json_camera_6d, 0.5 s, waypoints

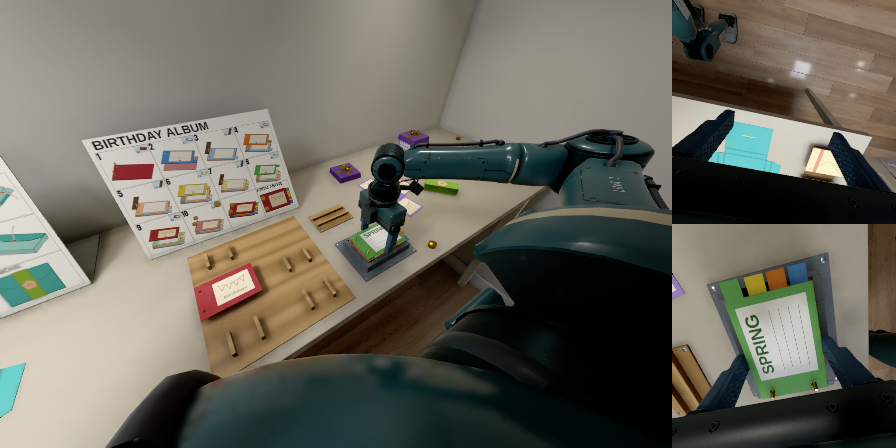R 104 33 581, 1 72 69, 54 58 -61, 85. L -553 362 -36, 0 72 70, -84 38 -39, 110. Base. Head -33 44. Camera 471, 0 -72 -70
{"right": {"position": [0.104, 0.033, 0.581], "rotation": [0.841, -0.377, 0.387, 0.540, 0.578, -0.612], "gripper": 0.085}, "left": {"position": [-0.553, 0.362, -0.036], "rotation": [0.540, 0.585, -0.605, -0.842, 0.375, -0.388], "gripper": 0.110}, "base": [0.000, 0.000, 0.000], "head": [-0.570, 0.769]}

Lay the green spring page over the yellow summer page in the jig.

{"right": {"position": [0.104, 0.034, 0.582], "rotation": [0.837, -0.383, 0.392, 0.548, 0.575, -0.608], "gripper": 0.097}, "left": {"position": [-0.553, 0.362, -0.036], "rotation": [0.540, 0.585, -0.605, -0.842, 0.375, -0.388], "gripper": 0.110}, "base": [0.000, 0.000, 0.000], "head": [-0.570, 0.768]}
